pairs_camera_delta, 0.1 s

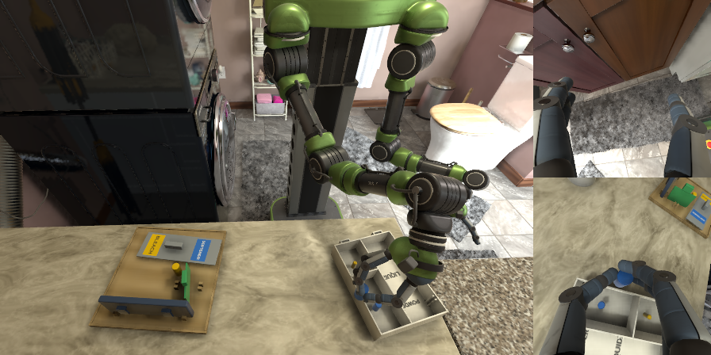R 202 231 530, -66 66 35, -54 -74 39, 8, tips 0 -14 145, 12 3 145, -12 20 147. L 713 233 992, 8 99 12, -90 2 43, 126, tips 0 75 145, 12 -74 147, -12 -74 147. Camera 1643, 0 -71 -70

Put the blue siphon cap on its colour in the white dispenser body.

R: position x=+46 y=+10 z=+7 rotation rx=+0.0 ry=+2.4 rz=+2.5 grip=-8 thumb thumb_x=+0 thumb_y=+6 thumb_z=-2 index index_x=+0 index_y=-1 index_z=+0 middle middle_x=+0 middle_y=-9 middle_z=-3 | L: position x=+0 y=+0 z=+0 rotation rx=-0.1 ry=+0.0 rz=+0.0
